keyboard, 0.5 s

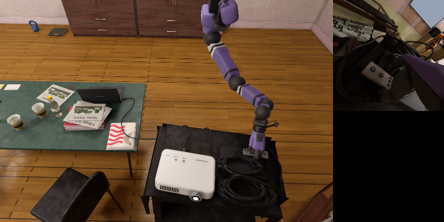R 496 1030 626, 0 100 -1, -18 -1 -98, 54, tips 15 13 122, 24 82 123, 6 82 123, -8 31 79, -18 32 70. Base. Camera 2128, 1 74 67, 100 -1 0

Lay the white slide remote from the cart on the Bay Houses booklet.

> r2 x17 thumb 0 10 0 index 0 -10 0 middle 0 -11 0
